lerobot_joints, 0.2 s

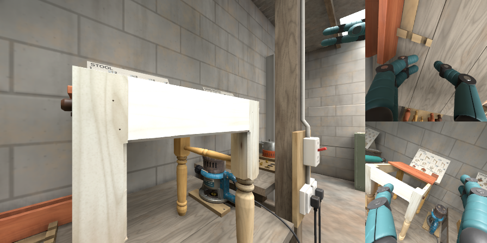R joints 50 36 47 107 97 -95 46, 458 -323 1267, 55 84 5, 76 -52 40, 126, tips 0 -75 146, 12 74 147, -12 74 146. L joints 42 63 -7 48 61 -91 31, 464 630 824, 4 -3 -100, -61 -79 0, 30, tips 0 24 146, 12 -23 146, -12 -23 146. Torso joints 470. Base. Head -1 0. Camera 197 -1 1093, 100 -1 0, -1 -100 0
{"right_j1.pos": 50.3, "right_j2.pos": 35.7, "right_j3.pos": 47.4, "right_j4.pos": 107.2, "right_j5.pos": 97.5, "right_j6.pos": -95.4, "right_j7.pos": 45.7, "right_grip.pos": 100, "right_thumb_x.pos": 0.0, "right_thumb_y.pos": -75.0, "right_thumb_z.pos": 145.6, "right_index_x.pos": 11.5, "right_index_y.pos": 73.8, "right_index_z.pos": 146.5, "right_middle_x.pos": -11.5, "right_middle_y.pos": 73.9, "right_middle_z.pos": 146.5, "left_j1.pos": 42.3, "left_j2.pos": 63.4, "left_j3.pos": -7.0, "left_j4.pos": 48.2, "left_j5.pos": 60.9, "left_j6.pos": -90.9, "left_j7.pos": 30.7, "left_grip.pos": 24, "left_thumb_x.pos": 0.0, "left_thumb_y.pos": 24.1, "left_thumb_z.pos": 145.5, "left_index_x.pos": 11.5, "left_index_y.pos": -23.1, "left_index_z.pos": 146.3, "left_middle_x.pos": -11.5, "left_middle_y.pos": -23.1, "left_middle_z.pos": 146.5, "t1.pos": 469.6, "forward.pos": 0.0, "left.pos": 0.0, "turn_left.pos": 0.0, "pan.pos": -0.8, "tilt.pos": 0.0}

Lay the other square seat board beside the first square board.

{"right_j1.pos": 50.3, "right_j2.pos": 35.7, "right_j3.pos": 47.5, "right_j4.pos": 107.1, "right_j5.pos": 97.5, "right_j6.pos": -95.5, "right_j7.pos": 45.6, "right_grip.pos": 100, "right_thumb_x.pos": 0.0, "right_thumb_y.pos": -74.1, "right_thumb_z.pos": 146.2, "right_index_x.pos": 11.5, "right_index_y.pos": 73.8, "right_index_z.pos": 146.4, "right_middle_x.pos": -11.5, "right_middle_y.pos": 73.9, "right_middle_z.pos": 146.3, "left_j1.pos": 42.1, "left_j2.pos": 63.5, "left_j3.pos": -6.9, "left_j4.pos": 48.6, "left_j5.pos": 61.0, "left_j6.pos": -91.0, "left_j7.pos": 31.0, "left_grip.pos": 23, "left_thumb_x.pos": 0.0, "left_thumb_y.pos": 23.9, "left_thumb_z.pos": 145.9, "left_index_x.pos": 11.5, "left_index_y.pos": -23.0, "left_index_z.pos": 146.4, "left_middle_x.pos": -11.5, "left_middle_y.pos": -23.0, "left_middle_z.pos": 146.5, "t1.pos": 469.6, "forward.pos": 7.2, "left.pos": 30.0, "turn_left.pos": -4.7, "pan.pos": -0.8, "tilt.pos": 0.0}
